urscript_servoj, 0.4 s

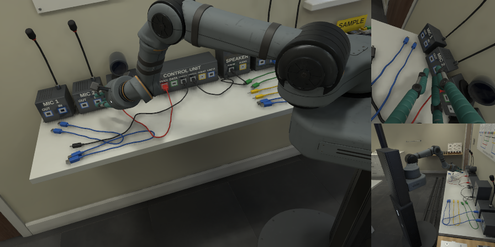R joints -60 67 73 83 21 -45 97, 804 18 856, 86 -22 -46, 44 -10 89, 24. Torso joints 762. Base. Camera 134 632 1389, 38 -68 -63, -91 -40 -11
servoj([-1.0420, 1.1718, 1.2795, 1.4417, 0.3718, -0.7921, 1.6941])
rq_move(208)
set_torso([0.762])
set_base([0.000, 0.000, 0.0000])

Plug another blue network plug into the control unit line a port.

servoj([-0.8512, 0.9019, 1.4157, 1.1731, 0.1804, -0.6396, 1.7184])
